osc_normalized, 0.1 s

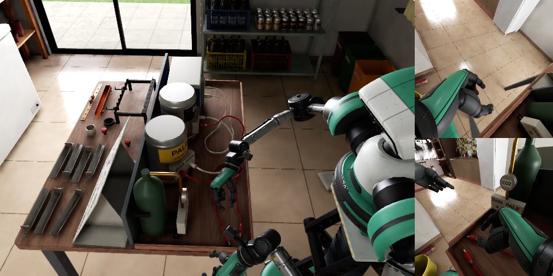R 432 -82 115, -25 62 -75, 91 42 4, 7, tips 16 31 122, 16 61 123, 6 44 73, -10 40 64, -21 39 58. L 487 163 163, 53 -51 -68, -33 -86 38, 28, tips 15 -17 125, 15 -76 126, 7 -44 74, -10 -40 66, -21 -39 60. Base. Camera 477 601 1080, 3 -73 -68, -100 -4 0

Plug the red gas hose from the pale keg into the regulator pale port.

[-0.009, 0.004, -0.049, 0.015, 0.028, -0.009, 0.58, 0.000, 0.000, 0.000, 0.000, 0.000, 0.000, 0.000, 0.000, 0.000, 0.000, 0.000, 0.000, 0.000, 0.000, 0.000, 0.000, 0.000, 0.000, 0.000, 0.000, 0.000, 0.42, 0.000, 0.000, 0.000, 0.000, 0.000, 0.000, 0.000, 0.000, 0.000, 0.000, 0.000, 0.000, 0.000, 0.000, 0.000, 0.000, 0.000, 0.000]
